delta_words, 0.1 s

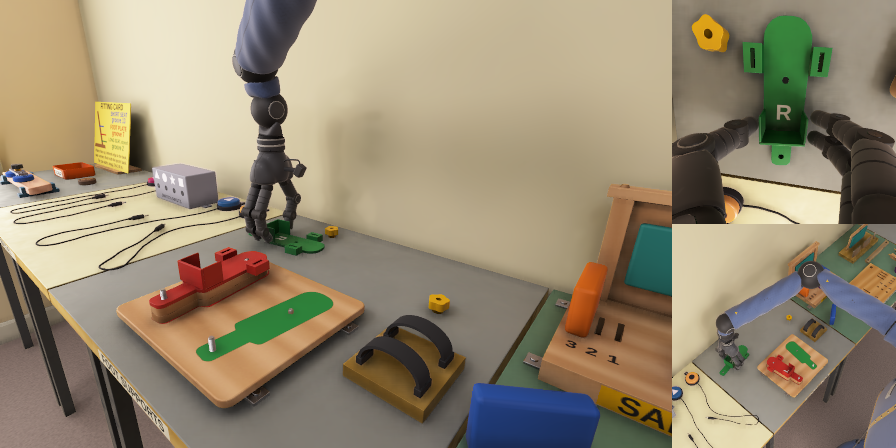R -141 300 822, 0 100 0, -53 0 -85, 67, tips 0 -46 176, 15 44 178, -15 44 178. Camera 1112, 0 34 94, 100 0 0

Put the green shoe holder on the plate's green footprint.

R right 0 tipaway 0 close 2t500502500i500498500m500498500
